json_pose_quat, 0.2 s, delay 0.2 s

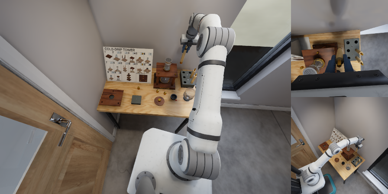R 787 82 297, 12 1 -99, 19 -98 1, 21. Camera -11 169 844, 50 14 -85, 27 -96 0
{"arm": {"position": [0.787, 0.082, 0.297], "rotation": [0.001, -0.993, -0.098, -0.061], "gripper": 0.021}}

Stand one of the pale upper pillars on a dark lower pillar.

{"arm": {"position": [0.763, 0.173, 0.303], "rotation": [0.003, -0.993, -0.098, -0.060], "gripper": 0.016}}
